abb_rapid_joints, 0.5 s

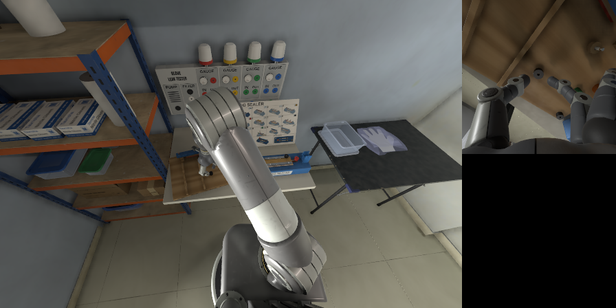R joints -45 41 -16 106 7 41 42, 509 287 899, 0 0 -100, 83 -55 0, 34, tips 0 -30 176, 30 123 159, 0 27 178, -30 124 157. Torso joints 821. Base. Camera 15 158 1683, 61 1 -79, 2 -100 0
MoveAbsJ [-45.1,41.1,-15.5,105.7,6.9,41.4,41.7], vmax, fine, tool0;
g_MoveTo 33.7;
Set_thumb [0.0,-30.0,176.2];
Set_index [30.3,122.5,159.0];
Set_middle [0.0,27.0,177.9];
Set_ring [-30.3,124.4,157.0];
Set_torso [821.2];
Set_base [0.0,0.0,0.0];

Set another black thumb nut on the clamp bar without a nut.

MoveAbsJ [-44.0,44.0,-14.3,105.3,8.6,38.5,41.5], vmax, fine, tool0;
g_MoveTo 33.9;
Set_thumb [0.0,-30.1,176.1];
Set_index [30.3,125.3,156.3];
Set_middle [0.0,27.8,178.3];
Set_ring [-30.3,123.9,157.4];
